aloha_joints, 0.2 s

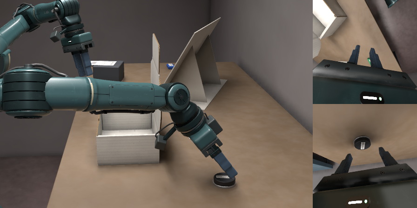R joints 104 30 -116 62 -87 45 -153, 716 -226 49, 59 8 -80, -16 99 -1, 80. L joints 135 71 -109 128 -72 88 -82, 363 257 150, 23 -11 -97, -64 73 -23, 30. Torso joints 274. Base. Camera 505 -1153 500, 6 95 -31, 100 -6 0
[2.357, 1.234, -1.899, 2.228, -1.252, 1.532, -1.429, 0.27, 1.811, 0.515, -2.029, 1.085, -1.514, 0.789, -2.671, 0.73, 0.274, 0.000, 0.000, 0.000]

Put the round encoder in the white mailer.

[2.357, 1.235, -1.899, 2.229, -1.252, 1.532, -1.429, 0.27, 1.766, 0.504, -2.032, 1.058, -1.526, 0.754, -2.674, 0.73, 0.274, 0.000, 0.000, 0.000]
